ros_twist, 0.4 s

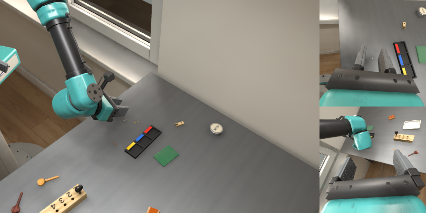R 432 -183 274, 88 10 -47, 0 -98 -21, 94. L 690 13 66, 54 63 -56, 76 -65 -1, 32. Camera 937 -614 786, -12 68 -73, 97 24 6

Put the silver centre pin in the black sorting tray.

right_twist: {linear: {x: 0.000, y: 0.000, z: 0.000}, angular: {x: 0.00, y: 0.00, z: 0.00}}
right_gripper: {position: 0.094}
left_twist: {linear: {x: 0.032, y: 0.007, z: -0.059}, angular: {x: 0.00, y: 0.00, z: 0.00}}
left_gripper: {position: 0.009}
